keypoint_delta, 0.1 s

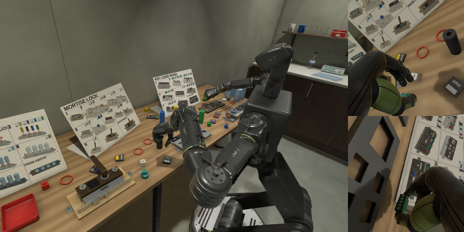R 313 660 1461, -31 75 58, -89 -1 -46, 14, tips 15 27 124, 15 68 125, 7 43 64, -10 41 57, -22 41 52. L -14 539 682, 0 100 0, 87 0 -50, 20, tips 15 -29 124, 24 -64 126, 7 -64 126, -10 -40 66, -22 -40 59. Base. Camera 703, 3 50 87, 100 -7 0

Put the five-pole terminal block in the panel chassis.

R491475488505530457530530470t502519494i503481495m500501499r499501498l500500500 L500500500497500502504500497t500499500i500501500m500500500r500500499l501500499 B500500500
